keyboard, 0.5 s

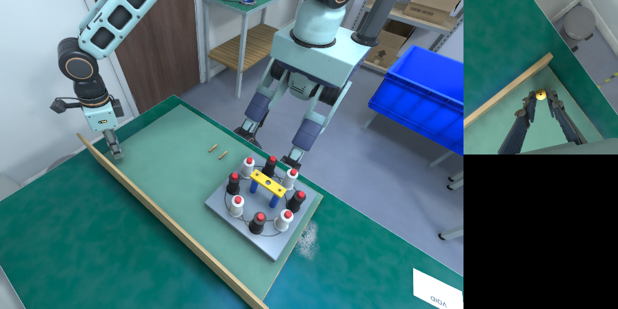R -326 528 399, -9 99 -5, -48 0 88, 24. Base. Camera 589, 5 80 60, 100 -6 0

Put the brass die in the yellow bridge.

> d93 r44 s29 q15 x24
